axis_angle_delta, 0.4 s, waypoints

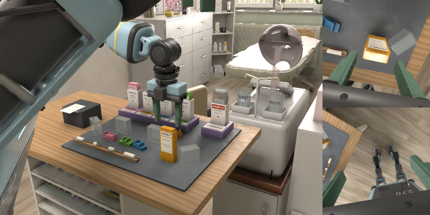R 431 32 506, 0 0 -100, 0 -100 0, 110. L 438 373 149, 0 0 -100, 73 -69 0, 64. Base. Camera 288 -479 534, 14 92 -37, 99 -17 -4

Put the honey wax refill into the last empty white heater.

right position: 0.0 0.0 0.0
left position: 0.0 0.0 -3.9; rotation: -0.78 0.62 0.08 0.3
base: 0.0 0.0 0.0
